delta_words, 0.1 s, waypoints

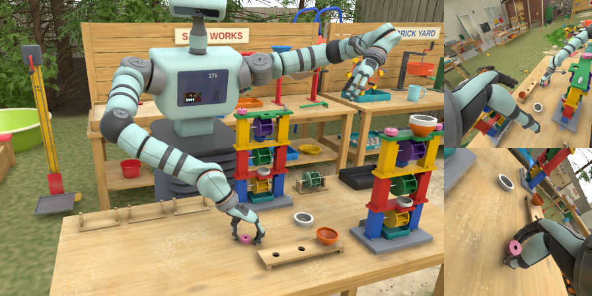R 71 580 791, 0 100 0, 98 0 -20, 41, tips 12 12 105, 18 66 105, 3 66 105. L 373 213 999, -49 87 10, 21 0 98, 81, tips 13 10 103, 18 -89 104, 3 -90 105. Base. Camera 594, 0 37 93, 100 -1 0

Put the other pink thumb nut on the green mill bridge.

R away 1 tipaway 0 open 1t500500500 L right 0 tipaway 0 B500500500
